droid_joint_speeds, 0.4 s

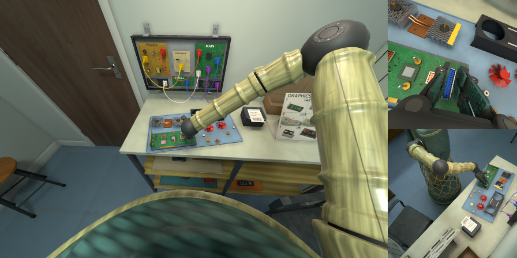R joints 115 1 51 116 -129 -49 -68, 638 204 59, 54 24 -81, 41 -91 0, 19. Torso joints 715. Camera 127 22 680, 65 18 -74, 27 -96 0

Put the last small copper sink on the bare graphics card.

[0.21, 0.23, -0.02, 0.15, 0.07, 0.23, -0.29, 0.77, 0.003]
